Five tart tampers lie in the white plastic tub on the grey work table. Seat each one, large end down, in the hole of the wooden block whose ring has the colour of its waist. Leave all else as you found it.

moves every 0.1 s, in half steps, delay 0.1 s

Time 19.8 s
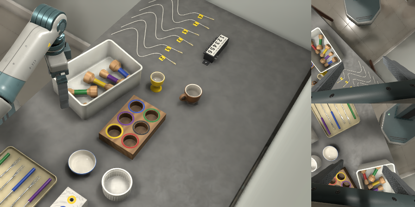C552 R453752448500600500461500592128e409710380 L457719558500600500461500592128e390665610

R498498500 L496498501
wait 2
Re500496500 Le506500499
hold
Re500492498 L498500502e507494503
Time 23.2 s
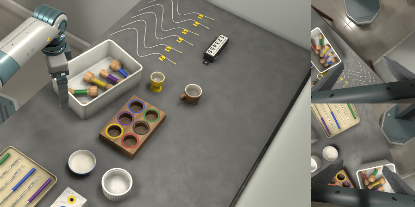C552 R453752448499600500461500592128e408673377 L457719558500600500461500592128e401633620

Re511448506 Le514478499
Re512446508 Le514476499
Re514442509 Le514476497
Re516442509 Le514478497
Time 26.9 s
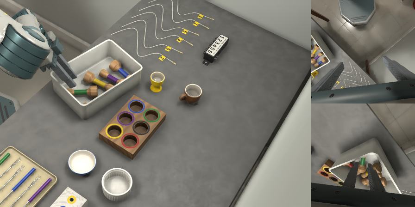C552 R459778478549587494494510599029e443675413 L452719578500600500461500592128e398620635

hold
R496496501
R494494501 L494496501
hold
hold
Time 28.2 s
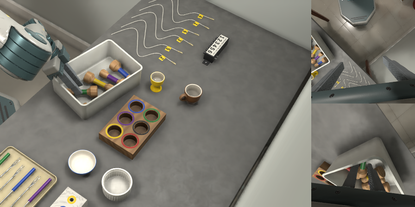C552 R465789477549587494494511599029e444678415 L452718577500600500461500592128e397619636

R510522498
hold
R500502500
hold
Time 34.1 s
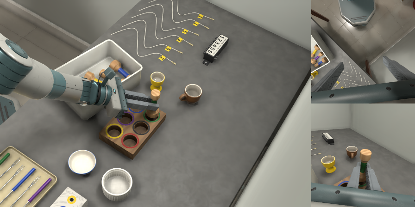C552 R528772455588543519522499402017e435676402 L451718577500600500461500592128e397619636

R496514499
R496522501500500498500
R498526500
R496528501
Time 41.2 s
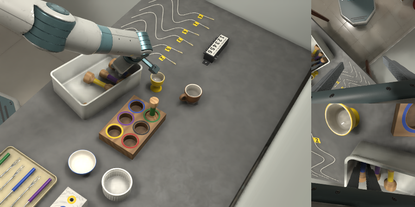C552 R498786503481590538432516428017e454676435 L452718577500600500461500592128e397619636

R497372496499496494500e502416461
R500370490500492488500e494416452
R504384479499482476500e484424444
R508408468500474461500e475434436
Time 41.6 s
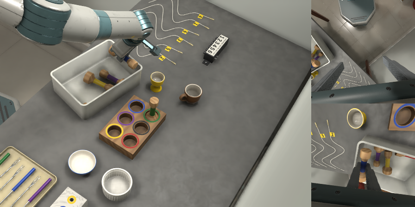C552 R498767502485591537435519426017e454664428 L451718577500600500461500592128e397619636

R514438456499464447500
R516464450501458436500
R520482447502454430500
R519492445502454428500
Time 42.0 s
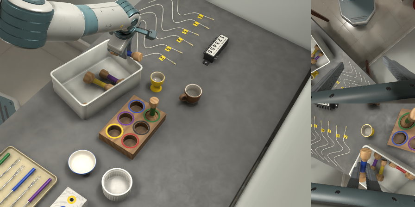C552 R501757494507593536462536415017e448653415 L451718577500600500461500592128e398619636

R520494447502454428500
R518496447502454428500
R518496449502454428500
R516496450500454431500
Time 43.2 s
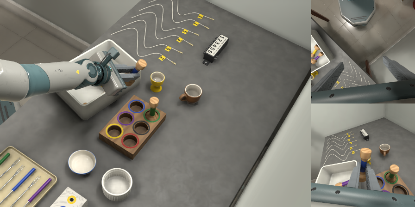C552 R510758473555558560556528422017e420669387 L451718577500600500461500592128e397619636

R505512485500488480500
R503514485500488480500
R503512485500488480500
R505516485501486475500
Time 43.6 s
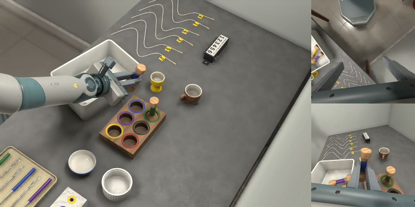C552 R511761470557551564565520426017e416676386 L451718577500600500461500592128e397619636

R508534480501480467500
R510556471500476459500
R508558470501478463500
R503544477500484471500
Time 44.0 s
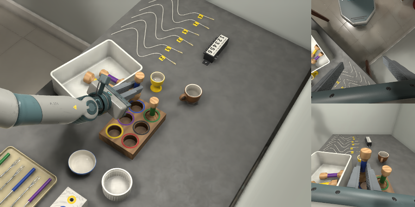C552 R513769466557539572577505436017e413690389 L451718577500600500461500592128e397619636

R500524488501492484500
hold
hold
hold
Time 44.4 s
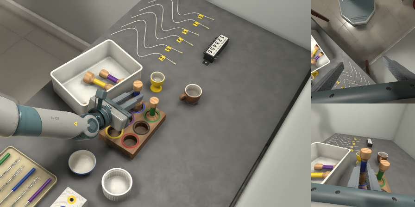C552 R513772464557534574579500439017e412694391 L451718577500600500461500592128e397619636

hold
hold
hold
R498496502
hold
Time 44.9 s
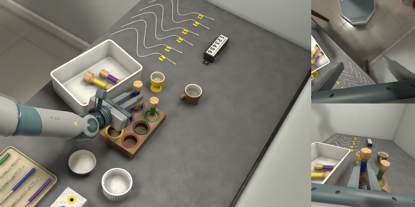C552 R513772464557535574579500439017e412694391 L452718577500600500461500592128e397619636

R498496502
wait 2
R498498500500500498500
R500502500
R500510500
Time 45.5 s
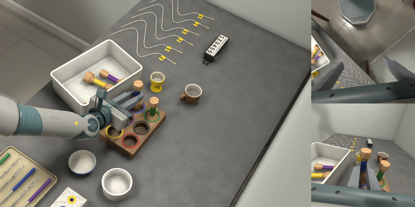C552 R514772464557534574579500439017e413695391 L451718577500600500461500592128e397619636

R500516500
R498522500
R498526500
R496528501
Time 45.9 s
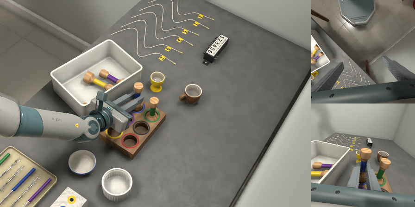C552 R514776464557534574579499439017e413698394 L451718577500600500461500592128e397619636

R496526503
R498520500
R498512500
R498504500
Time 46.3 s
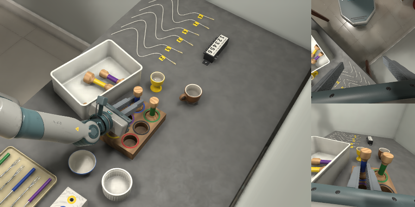C552 R514781464557534574579500439017e413701396 L451718577500600500461500592128e397619636

hold
R496498501
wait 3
R496498501500500500524
hold
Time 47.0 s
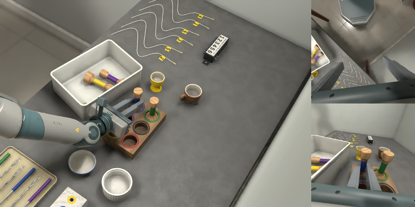C552 R514781464558534574579500439017e413702396 L451718577500600500461500592128e397619636

hold
hold
R498494500
R493480495
R485462487
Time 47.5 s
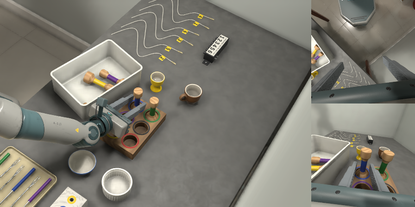C552 R514781464558534574579500439041e413701396 L451718577500600500461500592128e397619636

R474432471500498498500
R464408464498492498500
R458402472493480497500
R457414488487464497500
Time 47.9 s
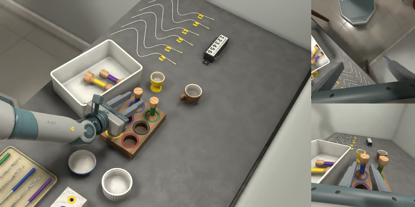C552 R510769459556535575581498441041e410689386 L451718577500600500461500592128e397619636

R459440510481446496500
R465466528472432493488
R468486541468424494500
R468498545466418493500
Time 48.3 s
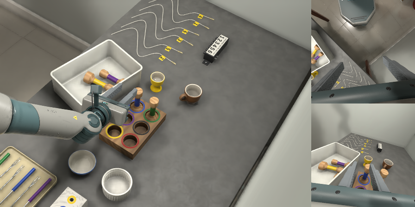C552 R503759461531543585595489470029e417680388 L451718577500600500461500592128e397619636

R467502548464416493500
R469502547462414493500
R469504549462414493500e600500602
R470508551462414493500
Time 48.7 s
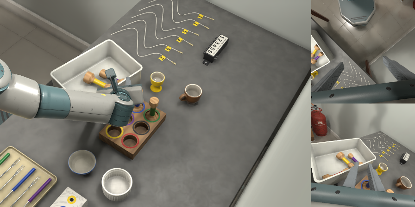C552 R499760468496558582597484516029e427681397 L452718577500600500461500592128e398619636

R464526552463414491500
R460546553463416491500
R454568554466420493500
R455580550468428492500
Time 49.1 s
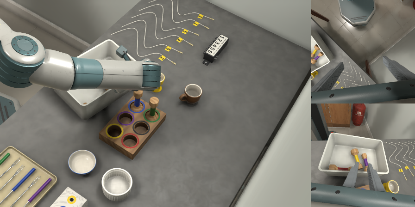C552 R492766478460576552572490569029e445682420 L452718578500600500461500592128e397619636

R461570541474444495500
R473552528483462495500
R483526516491480498500
hold
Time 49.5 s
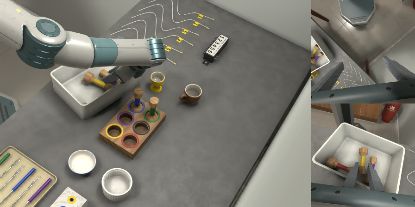C552 R487777484450582528547499588029e450686432 L452718578500600500461500592128e397619636

hold
hold
R498498502
hold
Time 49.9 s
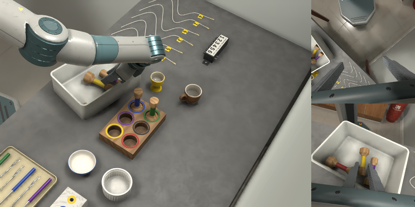C552 R486779485449583525544500590029e450686434 L451718577500600500461500592128e397619636

hold
hold
hold
R496498499
R494498499
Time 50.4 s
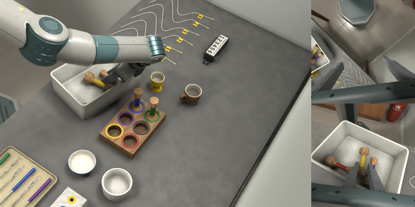C552 R486779485449583525544500590029e450686434 L451718577500600500461500592128e397619636

hold
hold
hold
R491506504498500498500
R483518508
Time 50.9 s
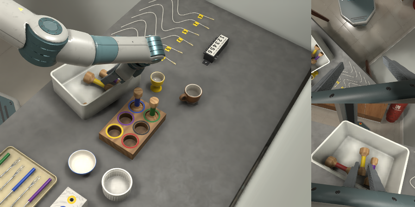C552 R486779485450583525544500590029e450686433 L451718577500600500461500592128e397619636

R472536514
R465550517
R465554517
R468546515
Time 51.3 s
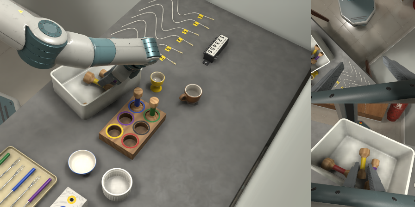C552 R481786487450583524544500590029e449690434 L451718577500600500461500592128e397619636

R476532511
R483520508
hold
R495502503
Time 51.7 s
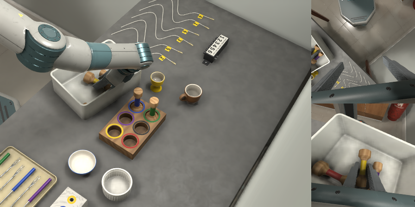C552 R478792489450583524544500590029e448693434 L451718577500600500461500592128e397619636

hold
R496498501500500498471
Re506496507
hold
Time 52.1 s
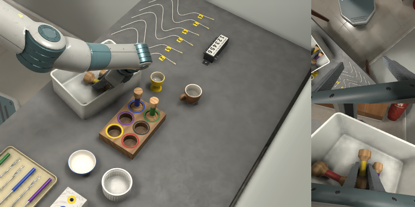C552 R478793489450583524544500590017e448693434 L451718577500600500461500592128e397619636

R498496500500500500500
hold
hold
hold
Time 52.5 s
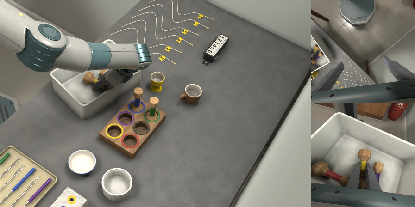C552 R478793489450583524544500590017e448692434 L451718577500600500461500592128e397619636

R496480503
R498456500
R500418492494502493500
R506386480487504486500
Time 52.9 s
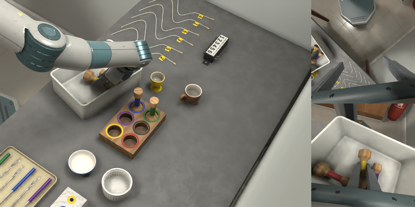C552 R478788489451584524544500590017e448691433 L452718577500600500461500592128e397619636

R512368459476510472500
R520368437463514461500
R524388419453518448500
R530414408447520441500
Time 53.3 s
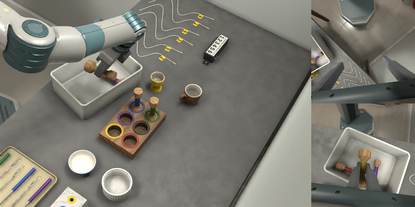C552 R481765479473596508552507585017e445670414 L451718577500600500461500592128e397619636

R533446403442522436500
R537470401442522434500
R537486403442522434500
R537496401442522434500
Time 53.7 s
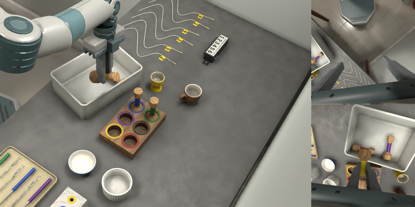C552 R488758461510596475567512574017e442664408 L451718577500600500461500592128e397619636

R535512401439522433500e519526533
R533532401440522435500e525550550
R530554408444520438500e525572562
R524568419450518445500
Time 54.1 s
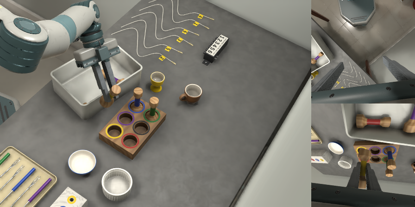C552 R494762444538572441580507560017e445671414 L451718577500600500461500592128e397619636

R516564440461512457500
R510548459474508471500
R501526477487504484500
R498510490
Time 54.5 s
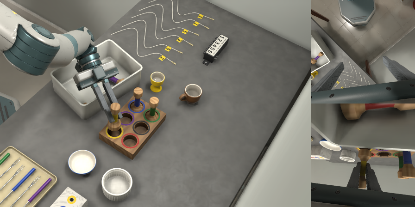C552 R497771435547551428584500554017e446681421 L452718577500600500461500592128e397619636

hold
hold
hold
hold
hold
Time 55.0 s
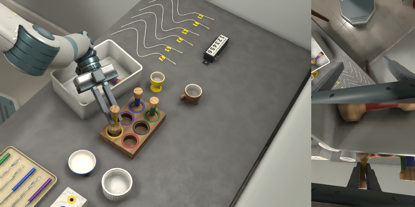C552 R497772435547550427584500554017e446683422 L451718577500600500461500592128e397619636

hold
hold
R498498502
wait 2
R498496500
hold
R498496498
R497500496498500500500
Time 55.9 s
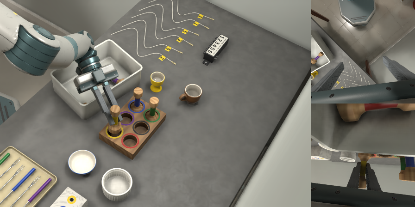C552 R497772435547550427584500554017e446683423 L451718577500600500461500592128e397619636

R497506496
R498512498
R498516500
R498522500
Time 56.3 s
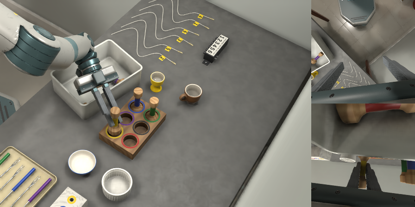C552 R497775434547549427584501554017e446684424 L451718577500600500461500592128e397619636

R496526501
R496526501
R496522503
R498514502
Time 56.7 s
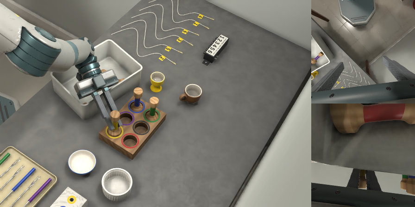C552 R497780434547549427584501554017e446687425 L451718577500600500461500592128e397619636

R498508500
hold
hold
hold
R496498501500500500523
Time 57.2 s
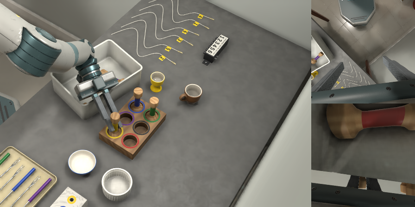C552 R497781434547549427584500554017e446688426 L451718577500600500461500592128e397619636

hold
hold
hold
R495488505
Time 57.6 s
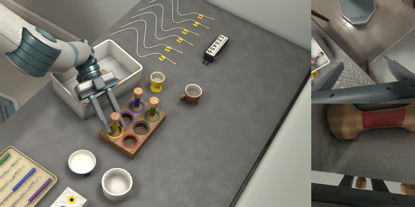C552 R497781434547549427584500554040e446688426 L451718577500600500461500592128e397619636

R492472510
R486450521
R480428533500500500500e519454504
R474424552502496502500e525448513
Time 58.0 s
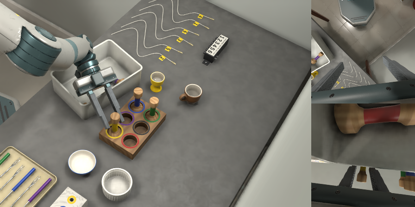C552 R495774437547550427584500554040e447684425 L451718577500600500461500592128e397619636

R472436571505492505500
R471460596510486510500
R469480619513482514500
R468492635516478517494
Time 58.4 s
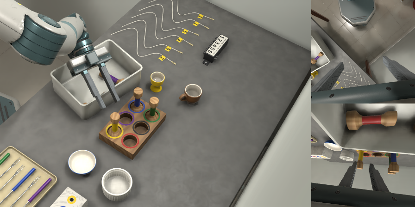C552 R491766453550556434579501561040e451678429 L451718577500600500461500592128e397619636

R466498644518474517500
R466504646520474518500
R469512647520472518500
R475528638520474516500
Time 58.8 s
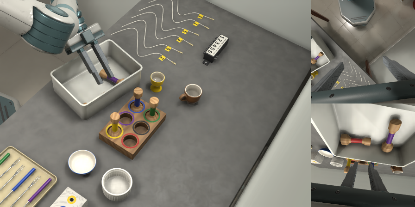C552 R486766475552567447570502571034e454679436 L452718577500600500461500592128e397619636

R484550622517476515500
R491560596515480513500
R495552566510486510500
R498532539507490507500
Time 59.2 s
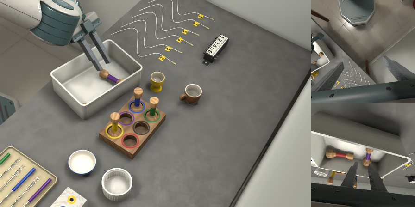C552 R484776496552577462559500581034e456684448 L452718578500600500461500592128e397619636

R498514519
R497504507
hold
hold
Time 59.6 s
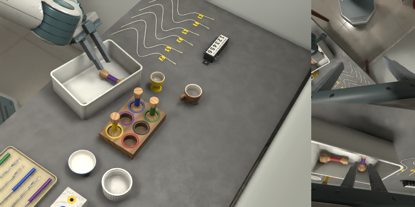C552 R484778499551578465557500582034e456684449 L451718577500600500461500592128e397619636

hold
R505508495500502498500
R513520491
R525538483
R534550477
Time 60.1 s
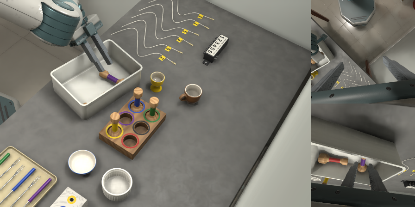C552 R486782497552578464558500582034e455686449 L451718577500600500461500592128e397619636

R536552474
R530546478
R521532483
R512520489
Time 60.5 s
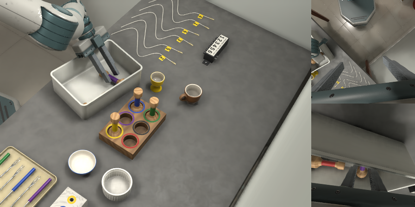C552 R492791493551578464558500582034e454689448 L452718577500600500461500592128e397619636

R505508495
hold
hold
R498498500500500500466
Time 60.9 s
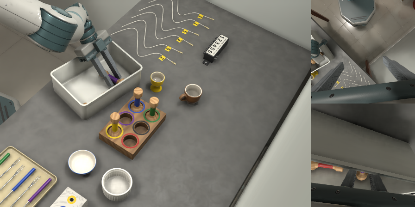C552 R493792492552578464558500582034e454690448 L451718577500600500461500592128e397619636

hold
hold
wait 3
R498482500
R498462502
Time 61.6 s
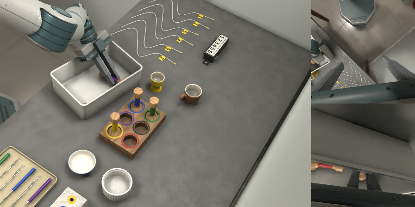C552 R493792492551578464558500582017e454689448 L451718577500600500461500592128e397619636

R498424502
R496396501
R498380498
R498382498502504498500e512436477
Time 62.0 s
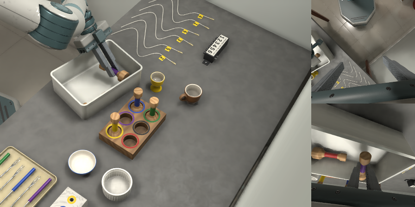C552 R493776493552578465557499582017e455681443 L451718577500600500461500592128e397619636

R501404494507512493500e507448476
R502428487515520485500
R505456476526534476500
R508476470534544468500
